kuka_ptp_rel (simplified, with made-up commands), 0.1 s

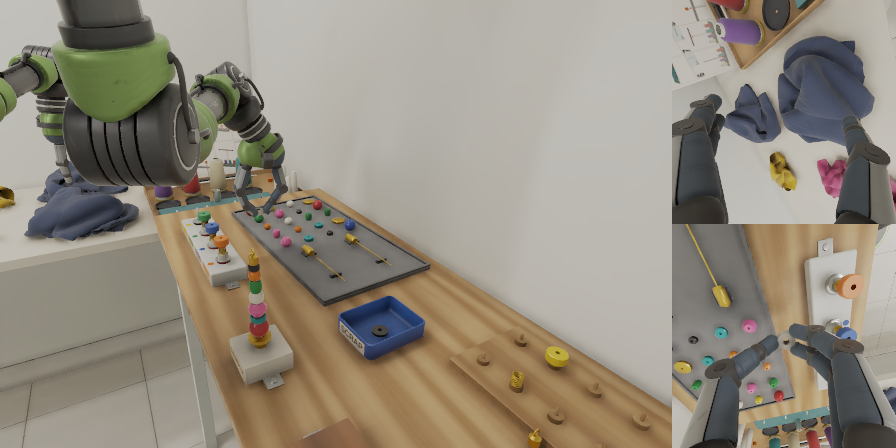R joints -24 4 94 -32 -83 -114, 492 -86 113, -7 7 -100, -74 67 9, 10, tips 0 -14 145, 12 14 146, -12 13 146. L joints 28 8 94 -6 -108 -8, 521 467 148, 49 27 -83, -80 -25 -55, 126, tips 0 75 145, 12 -74 147, -12 -74 147. Torso joints 812. Base. Camera -157 -542 419, 84 37 -40, 41 -91 1

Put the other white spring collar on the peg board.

R: PTP_REL {A1 3.06, A2 -1.45, A3 1.45, A4 0.56, A5 0.85, A6 -1.57}
R: GRIP(0.0)
R: SET_thumb({thumb_x 0.0, thumb_y -1.5, thumb_z 0.5})
